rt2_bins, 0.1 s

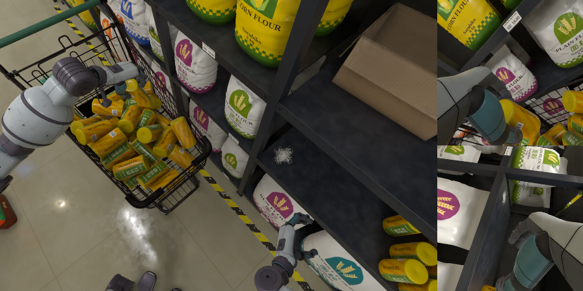R 564 -492 817, 51 -75 -43, 84 54 5, 80, tips 22 8 153, 30 108 155, 6 108 155. L 747 314 997, 24 14 -96, -95 25 -20, 50, tips 21 -15 154, 30 -85 155, 5 -87 154. Base. Camera 348 -226 1675, 42 19 -89, 44 -90 2

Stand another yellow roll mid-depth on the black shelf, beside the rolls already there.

0 125 151 130 125 125 140 84 128 128 128 128 128 128 128 128 128 123 122 135 132 127 106 178 128 128 128 128 128 128 128 128 128 128 128 128
